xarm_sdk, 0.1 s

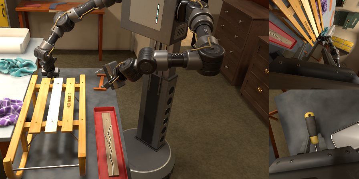R 356 -577 773, -35 -32 -88, -68 74 1, 26. L 541 93 1142, -1 -82 -57, 0 -57 82, 55. Base. Camera 1246 820 1744, -67 -51 -54, -64 76 8
right.set_servo_cartesian([355.6, -577.2, 772.5, 179.6, -28.1, -137.2])
right.set_gripper_position(203)
left.set_servo_cartesian([540.9, 92.5, 1141.9, 124.8, 0.4, -0.2])
left.set_gripper_position(423)
base.move(0.0, 0.0, 0.0)

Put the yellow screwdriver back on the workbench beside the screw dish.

right.set_servo_cartesian([355.4, -577.6, 749.9, 179.8, -27.8, -138.5])
right.set_gripper_position(3)
left.set_servo_cartesian([540.6, 92.8, 1142.1, 124.7, 0.3, -0.2])
